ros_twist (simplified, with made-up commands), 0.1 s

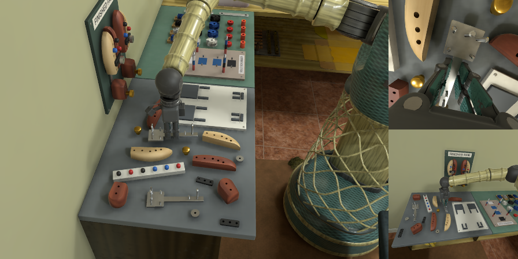R 737 -537 41, -1 1 -100, -72 -69 0, 18. Base. Camera 1350 99 953, -53 -46 -71, -66 75 2

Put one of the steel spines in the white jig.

twist: {linear: {x: -0.038, y: 0.008, z: 0.062}, angular: {x: 0.00, y: 0.00, z: 0.00}}
gripper: {position: 0.000}
cmd_vel: {linear: {x: 0.000, y: 0.000}, angular: {z: 0.00}}
